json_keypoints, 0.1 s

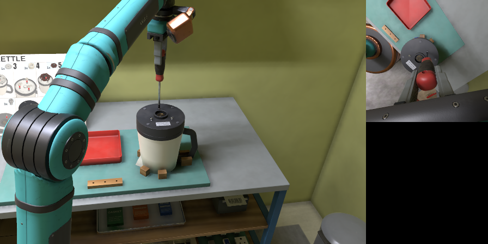R 424 -528 393, 0 0 -100, 63 -77 0, 31. Base. Camera -412 10 811, 67 -51 -54, -57 -82 7
{"arm": {"points": [423.8, -528.6, 513.0, 407.7, -508.6, 393.1, 439.9, -548.1, 393.0]}, "base": [0.0, 0.0, 0.000]}

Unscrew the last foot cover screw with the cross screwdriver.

{"arm": {"points": [424.1, -528.1, 511.5, 403.8, -521.9, 391.6, 443.8, -533.6, 391.5]}, "base": [0.0, -0.1, 0.000]}
